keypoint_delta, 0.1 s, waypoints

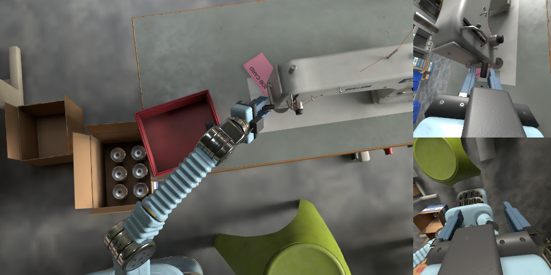R 207 1011 -602, 0 100 0, 14 0 -99, 94. L 152 1037 273, 58 58 57, 11 64 -76, 30. Camera 1962, 0 98 18, 100 0 0

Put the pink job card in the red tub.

R500500499500500501500500501 L483484483502496501497498502
